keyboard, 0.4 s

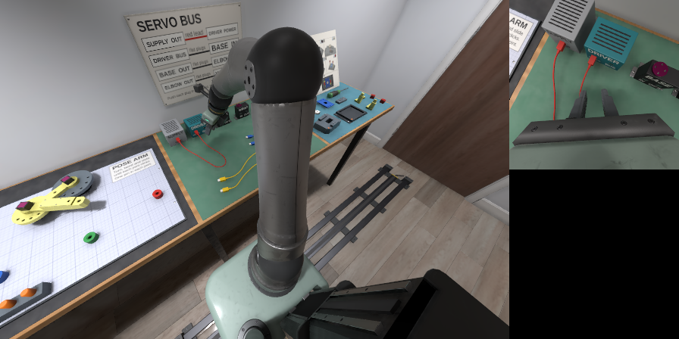R -185 452 572, -40 90 17, 41 1 91, 27. Camera 526, 0 78 62, 100 0 0

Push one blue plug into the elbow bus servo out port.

> d99 f4 w24 q21 j1
